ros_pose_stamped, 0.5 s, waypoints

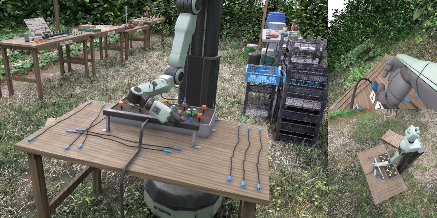R 452 196 931, -71 55 -44, 64 76 -8, 10, tips 22 36 128, 23 77 131, 8 52 89, -13 48 79. Base. Camera 1612 797 1507, -79 -48 -38, -53 85 3
pose: {position: {x: 0.4515, y: 0.1965, z: 0.9307}, orientation: {x: -0.311, y: -0.789, z: -0.148, w: 0.508}}
gripper: {position: 0.0099}
thumb: {thumb_x: 0.0225, thumb_y: 0.0356, thumb_z: 0.1284}
index: {index_x: 0.0234, index_y: 0.0768, index_z: 0.1306}
middle: {middle_x: 0.0082, middle_y: 0.0524, middle_z: 0.0895}
ring: {ring_x: -0.0134, ring_y: 0.0484, ring_z: 0.0794}
base: {forward: 0.0000, left: 0.0000, turn_left: 0.000}

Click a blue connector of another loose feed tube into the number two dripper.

pose: {position: {x: 0.4641, y: 0.2248, z: 0.9727}, orientation: {x: -0.267, y: -0.798, z: -0.139, w: 0.523}}
gripper: {position: 0.0096}
thumb: {thumb_x: 0.0225, thumb_y: 0.0354, thumb_z: 0.1284}
index: {index_x: 0.0233, index_y: 0.0767, index_z: 0.1305}
middle: {middle_x: 0.0082, middle_y: 0.0522, middle_z: 0.0891}
ring: {ring_x: -0.0135, ring_y: 0.0485, ring_z: 0.0789}
